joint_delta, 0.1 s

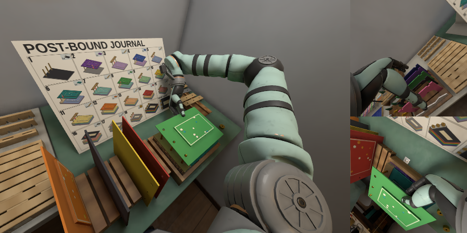R joints 116 88 -113 89 -91 138 157, 394 -349 111, -95 29 -7, 11 14 -98, 0, tips 13 35 104, 16 46 106, 3 44 104. L joints 92 105 -31 134 132 -105 92, 430 270 233, 0 0 -100, -100 0 0, 81, tips 13 10 103, 18 -89 104, 3 -90 105. Torso joints 111. Base. Head -44 32. Camera 223 -63 411, 41 -59 -69, -66 -72 22

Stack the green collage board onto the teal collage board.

R492499502500504490504500t503521490i500487495m500493496 B500500500
